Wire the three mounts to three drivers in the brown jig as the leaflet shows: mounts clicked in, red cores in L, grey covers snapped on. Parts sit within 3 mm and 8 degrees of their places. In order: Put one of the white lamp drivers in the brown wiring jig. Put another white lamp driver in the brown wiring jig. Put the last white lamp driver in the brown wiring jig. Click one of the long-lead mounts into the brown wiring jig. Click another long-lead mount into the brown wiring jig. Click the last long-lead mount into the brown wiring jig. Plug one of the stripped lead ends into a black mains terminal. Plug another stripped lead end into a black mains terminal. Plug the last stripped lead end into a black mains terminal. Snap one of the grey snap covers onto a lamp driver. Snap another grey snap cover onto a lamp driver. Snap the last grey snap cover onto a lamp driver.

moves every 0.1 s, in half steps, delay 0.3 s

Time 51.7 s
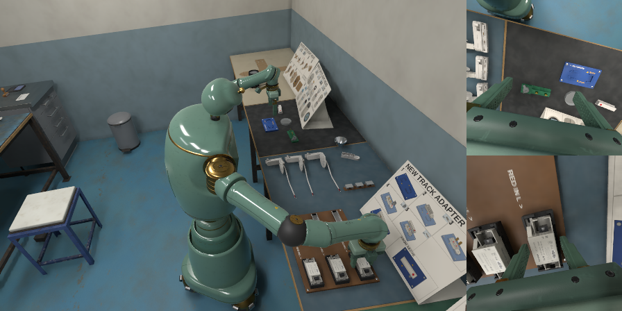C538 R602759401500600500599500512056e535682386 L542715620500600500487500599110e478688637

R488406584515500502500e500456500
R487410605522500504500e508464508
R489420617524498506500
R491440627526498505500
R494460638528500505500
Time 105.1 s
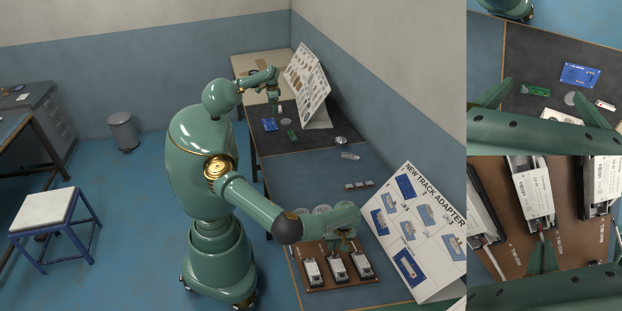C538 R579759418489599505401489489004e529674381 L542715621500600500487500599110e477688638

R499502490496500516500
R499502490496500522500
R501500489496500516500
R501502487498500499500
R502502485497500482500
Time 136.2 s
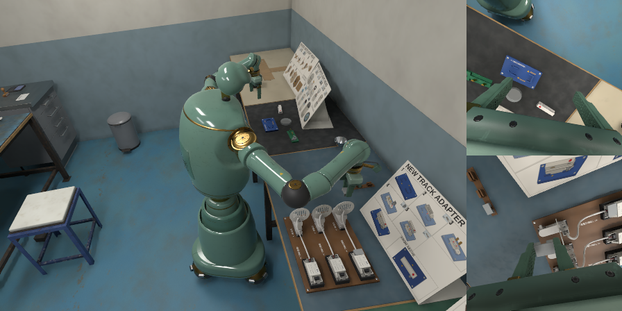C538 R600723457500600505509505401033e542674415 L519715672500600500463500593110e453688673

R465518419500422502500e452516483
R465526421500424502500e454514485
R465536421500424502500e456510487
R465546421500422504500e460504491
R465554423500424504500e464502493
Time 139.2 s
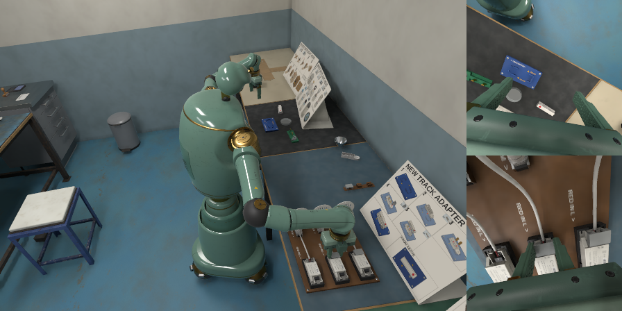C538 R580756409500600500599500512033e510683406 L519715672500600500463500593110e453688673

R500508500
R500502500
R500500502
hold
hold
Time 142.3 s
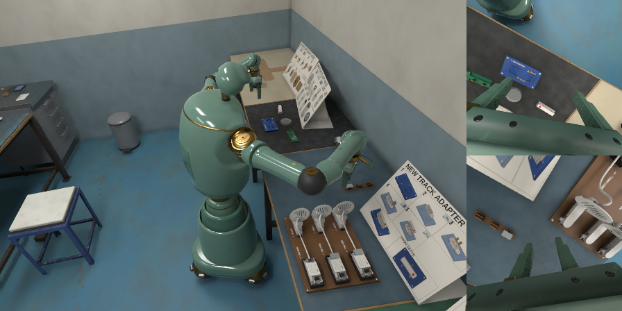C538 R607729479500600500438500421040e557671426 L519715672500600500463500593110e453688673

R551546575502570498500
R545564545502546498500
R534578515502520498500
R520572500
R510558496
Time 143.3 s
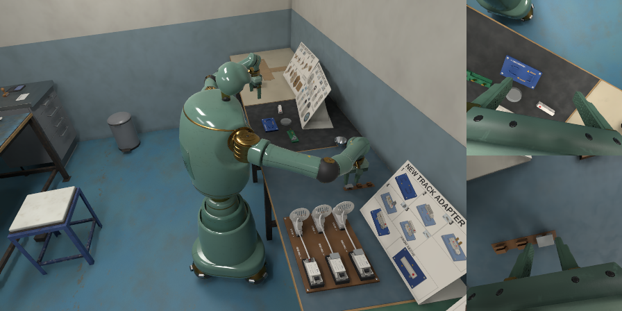C538 R623756503500600500401500489040e575685452 L519715672500600500463500593110e453688673

R500500500
R500502500
R498516500
R496530498500498500500
R496528498
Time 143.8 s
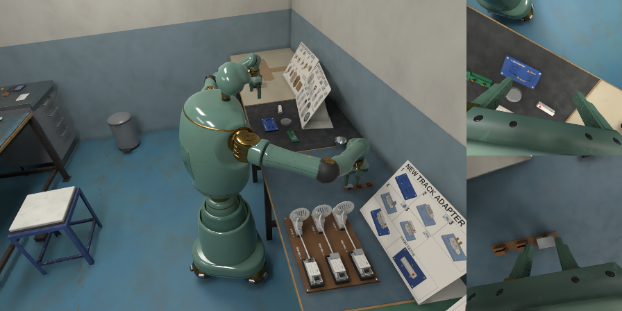C538 R623757503500600500401500489040e575685452 L519715672500600500463500593110e453688673

R498518498
hold
R500500500
R500500500500500500480
hold
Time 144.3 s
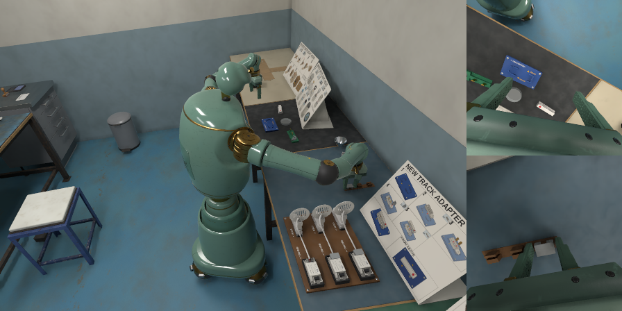C538 R623763503500600500401500488040e575688453 L519715672500600500463500593110e453688673

hold
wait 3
R498464500
R496426500
R486396498
R470386491500496502500e489438470
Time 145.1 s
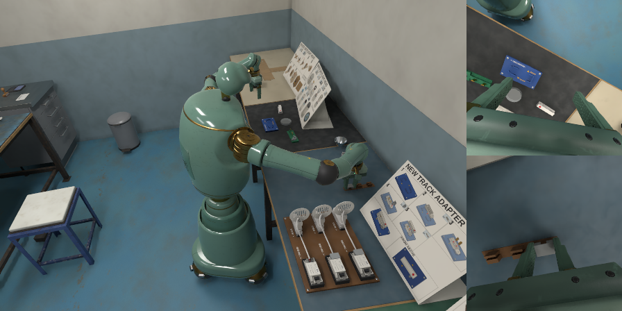C538 R623763503500600500401500488033e575688453 L519715672500600500463500593110e453688673

R447406461500474502500
R431436431500450500500
R431454415500434500500
R439462411500426500500
R445466413500424500500
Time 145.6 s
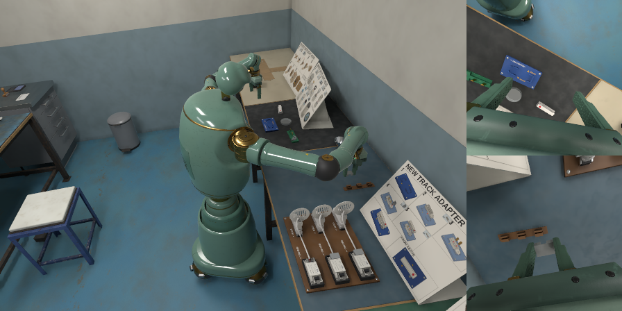C538 R616738500501600500402501479033e571675443 L519715673500600500463500593110e453688673

R449470415500424500500
R453474415500424500500
R459476415502424500500
R467480415502424500500
R473486414500424500500
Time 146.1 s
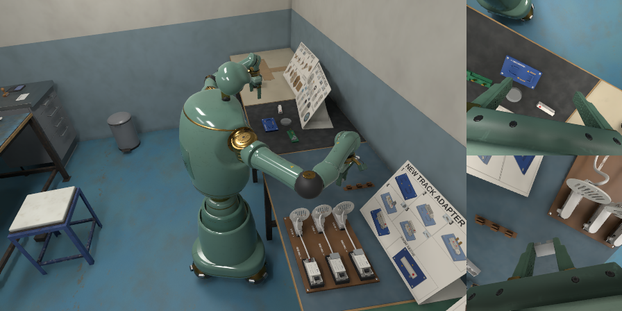C538 R600728476502600502437503422033e551673421 L519715672500600500463500593110e453688673

R481492412500422500500
R483498410502422502500
R479504410502424502500e450512483
R471512414500426500500e448514485
R459520421500424502500e444508487
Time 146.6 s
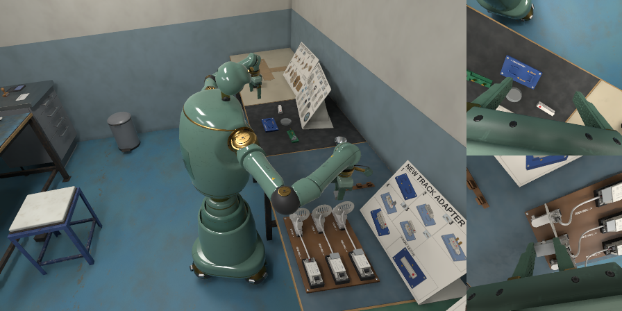C538 R592723453500600505506505400033e532677410 L519715672500600500463500593110e453688673

R447528425500424502500e440502489
R439532431502424502500e436498491
R433536435502424504500e432494493
R427540435500426504500e430490497
R425544435500426502500e430488501
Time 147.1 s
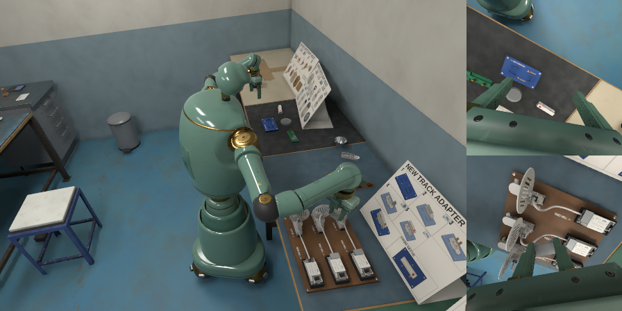C538 R582727430495600505571508430033e516679406 L519715672500600500463500593110e453688673

R431546441500432502500e436490503
R441550449500442502500e448492505
R461554467498460502500e472498502
R482550484498476502500e492506500
R494536494500488500500e500508500
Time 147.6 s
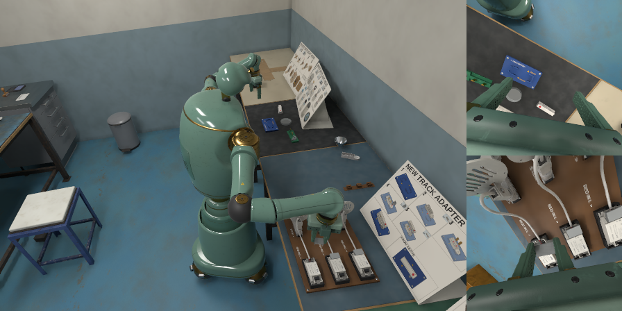C538 R562739412490599501599510492033e497677406 L519715672500600500463500593110e453688673

R498520498e500506500
R500506500e502502500
Re500500500
R500500502
hold
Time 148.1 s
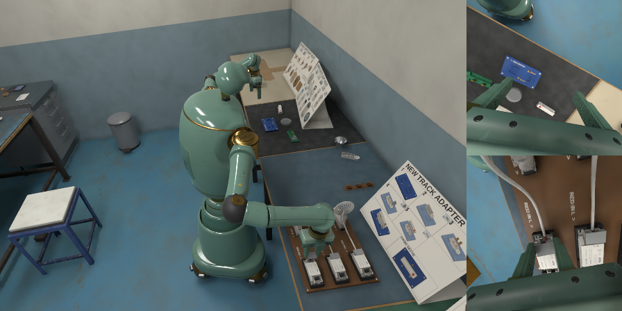C538 R557750407489599498598512514033e493678406 L519715672500600500463500593110e453688673

R500500500
R500508498
R500516498498500500500
R500516498
R500514498
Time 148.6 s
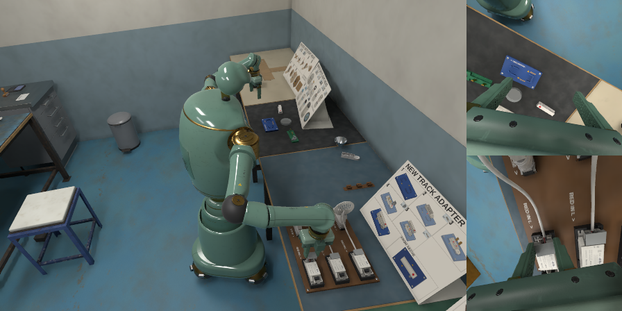C538 R557751407489599498598511514033e493678406 L519715672500600500463500593110e453688673

R498508498
R494502500500500498500
R494500500502500494500
R498502500502500488500e470518507
R498504500502500488500
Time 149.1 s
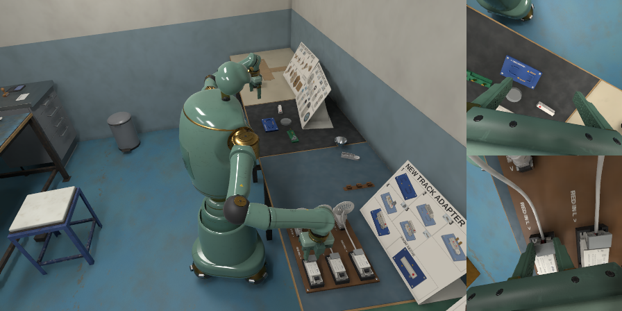C538 R557755407489599497598512514033e494679406 L519715672500600500463500593110e453688673

R498504500502500488500
R500504500
R500508498
R500514498
R500518500
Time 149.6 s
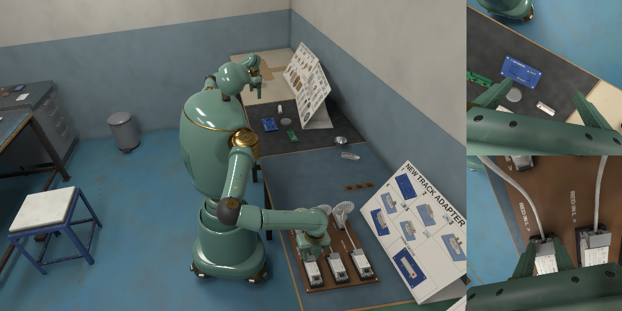C538 R556755407498600499599502514033e487682407 L519715672500600500463500593110e453688673

R500520500
R498516500
R498510500
R498504500
R498502500
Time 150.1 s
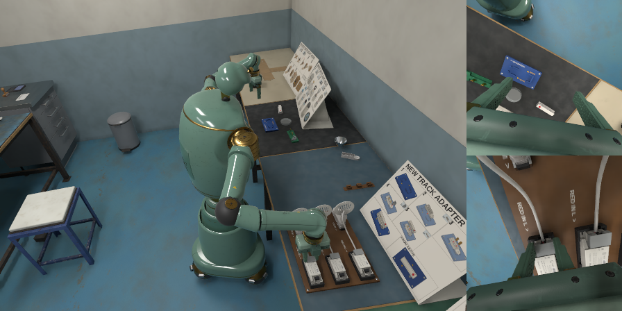C538 R557756407500600498599501514033e488682407 L519715673500600500463500593110e453688673

hold
hold
hold
R500498500
R500494502
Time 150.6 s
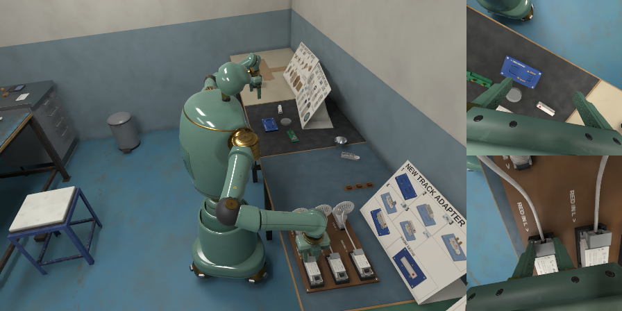C538 R557756407499600499599501514033e487682407 L519715672500600500463500593110e453688673

R498492502
R498496500
hold
hold
R500504500
R500508500
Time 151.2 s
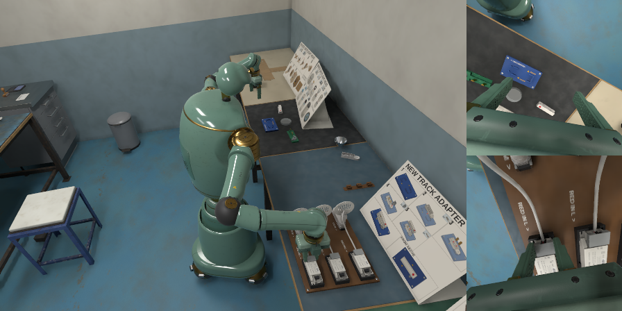C538 R557755407499600499599501514033e487681407 L519715672500600500463500593110e453688673

hold
hold
R498502500500500500511
hold
hold
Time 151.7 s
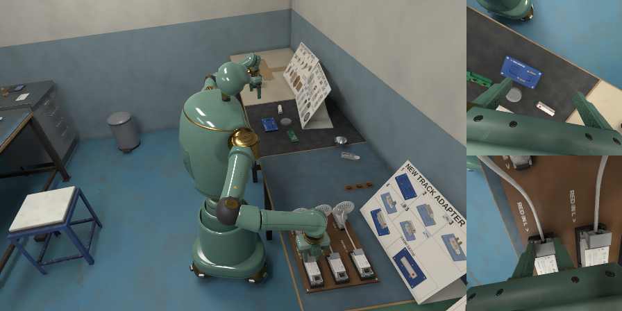C538 R557756407499600499599501514033e488682407 L519715672500600500463500593110e453688673

hold
R502484502500500500516e496502500
R506458502e494494500
R520434506
R542420513500502500500
R556422517502502500500
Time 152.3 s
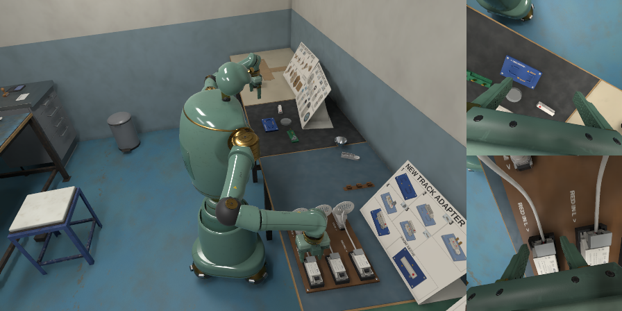C538 R557755407499600499599501514060e487682407 L519715672500600500463500593110e453688673

R554434517502502500500e554486493
R546446515e548494495
R538458511500502500500
R526472508
R516484504
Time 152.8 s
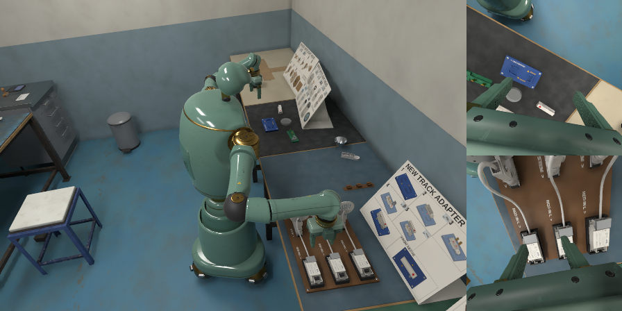C538 R568736410499600500599501513060e496676406 L519715672500600500463500593110e453688673

R508492502
hold
R498498500
hold
hold
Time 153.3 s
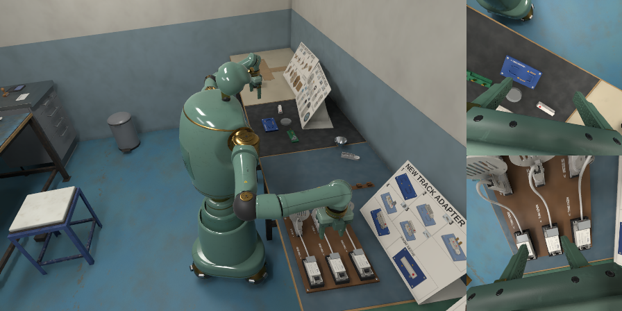C538 R574729412499600500599501512060e503674405 L519715672500600500463500593110e453688673

R500500500
hold
hold
hold
hold
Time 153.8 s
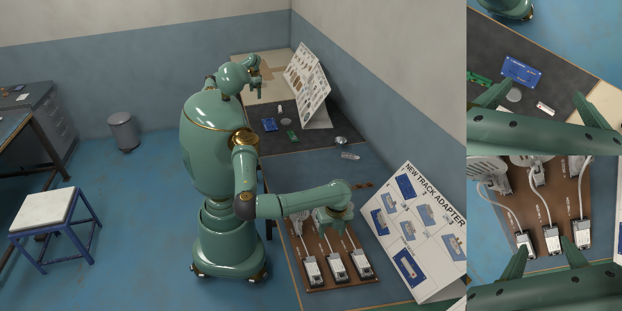C538 R574729412499600500599501512060e503674405 L519715672500600500463500593110e453688673

hold
hold
hold
hold
hold
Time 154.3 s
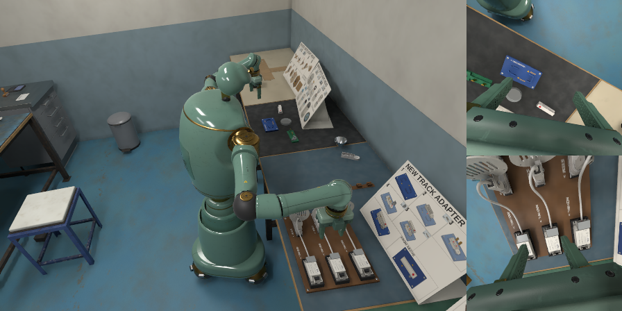C538 R574729412499600500599501512060e503674405 L519715672500600500463500593110e453688673

done
